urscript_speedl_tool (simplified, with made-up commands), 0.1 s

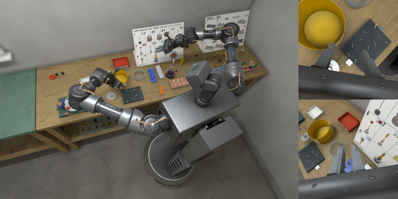R 100 974 956, -74 64 18, 24 0 97, 15. L -173 1106 730, 30 88 36, 76 1 -65, 58. Base. Camera 1244, 4 88 48, 100 -4 0

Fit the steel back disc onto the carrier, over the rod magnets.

right: speedl(in_tool([0.000, 0.000, 0.000, 0.00, 0.00, 0.00]), a=5)
right: rq_move(219)
left: speedl(in_tool([-0.200, -0.059, 0.011, 0.13, 0.52, -0.24]), a=5)
left: rq_move(122)
set_base([0.000, 0.000, 0.00])
